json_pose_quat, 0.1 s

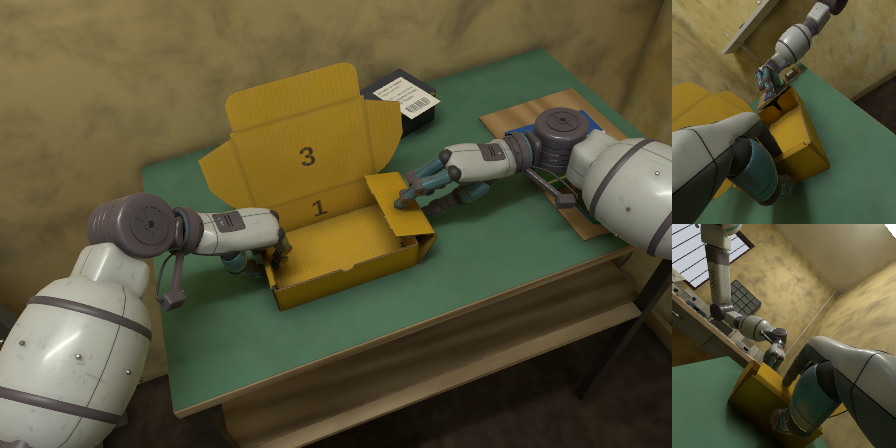R 732 -28 70, 5 78 -62, -13 62 77, 25, tips 21 26 153, 22 90 155, 9 55 93. L 706 226 39, 18 -10 -98, -28 95 -15, 0, tips 21 -42 152, 25 -69 153, 9 -57 78. Base. Camera 197 147 710, 64 -5 -77, -20 -97 -10
{"right": {"position": [0.732, -0.028, 0.070], "rotation": [0.051, -0.047, 0.900, 0.431], "gripper": 0.025, "thumb": [0.021, 0.026, 0.153], "index": [0.022, 0.090, 0.155], "middle": [0.009, 0.055, 0.093]}, "left": {"position": [0.706, 0.226, 0.039], "rotation": [0.083, -0.146, 0.984, -0.063], "gripper": 0.000, "thumb": [0.021, -0.042, 0.152], "index": [0.025, -0.069, 0.153], "middle": [0.009, -0.057, 0.078]}, "base": [0.000, 0.000, 0.000]}

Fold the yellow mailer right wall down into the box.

{"right": {"position": [0.732, -0.012, 0.075], "rotation": [0.054, -0.040, 0.937, 0.344], "index": [0.021, 0.090, 0.155]}, "left": {"position": [0.706, 0.225, 0.030], "rotation": [0.079, -0.147, 0.984, -0.066], "thumb": [0.023, -0.051, 0.150], "index": [0.025, -0.066, 0.151], "middle": [0.009, -0.056, 0.078]}}
